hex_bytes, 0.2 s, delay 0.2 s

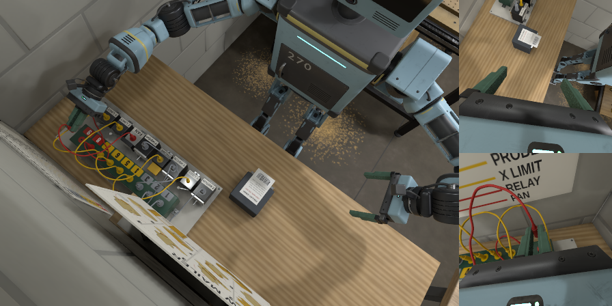R -447 954 410, -55 43 -72, -80 -2 60, 11. L 422 802 168, -52 81 27, 47 1 88, 110. Base. Camera 1140, 7 94 33, 100 -7 0

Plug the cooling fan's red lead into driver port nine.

7847FC83A800800800FF8800800800800800800000800800800
